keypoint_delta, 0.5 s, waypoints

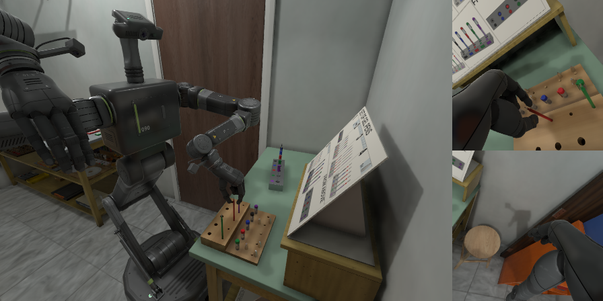R -278 153 339, 0 100 0, 80 0 -61, 96, tips 15 -12 123, 21 106 124, 4 106 125, -13 107 122, -28 104 102. L 16 465 590, 8 100 -2, -96 9 28, 7, tips 15 -31 124, 16 -63 126, 6 -43 74, -10 -40 66, -22 -39 60. Base. Camera 589, -1 42 91, 100 2 0

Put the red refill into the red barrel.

R500500500 L500500500507499498493500502t500492500i501509500m500500500r500500500l500500500 B500500500
